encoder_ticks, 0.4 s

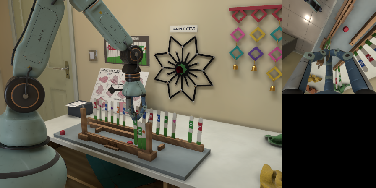R joints 21 10 124 -2 38 -27, 344 -152 183, -1 -7 -100, 99 14 -2, 0, tips 0 -8 146, 6 4 145, -6 4 145. Torso joints 283. Base. Camera -364 -849 522, 71 66 -24, 68 -73 -2
2285,2161,3457,2026,2484,1740,0,0,-8,146,6,4,145,-6,4,145,283,0,0,2048

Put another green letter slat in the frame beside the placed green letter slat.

2284,2175,3464,2024,2463,1743,17,0,12,133,-14,-12,128,14,-13,127,283,0,0,2048
